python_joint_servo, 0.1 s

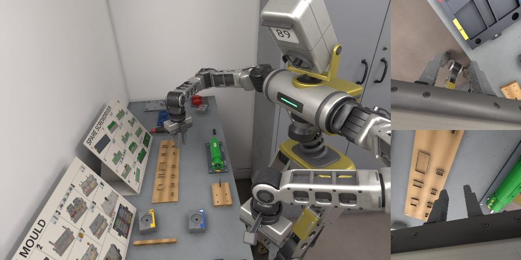R joints 63 65 -64 112 80 -95 121, 402 -299 122, 0 0 -100, -98 -22 0, 28. L joints 116 59 -123 112 -81 76 -114, 407 274 151, 0 0 -100, 31 -95 0, 50. Torso joints 393. Base. Camera 693 592 758, -32 -79 -52, -91 42 -7
right.servo_j([1.095, 1.131, -1.116, 1.952, 1.393, -1.660, 2.115])
right.gripper.move(0.028)
left.servo_j([2.025, 1.024, -2.155, 1.952, -1.421, 1.318, -1.990])
left.gripper.move(0.050)
torso.move(0.393)
base.move(0.000, 0.000, 0.000)

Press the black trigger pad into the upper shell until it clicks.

right.servo_j([1.095, 1.130, -1.116, 1.952, 1.393, -1.661, 2.115])
left.servo_j([2.025, 1.023, -2.154, 1.954, -1.422, 1.317, -1.987])
base.move(0.000, 0.000, -0.123)
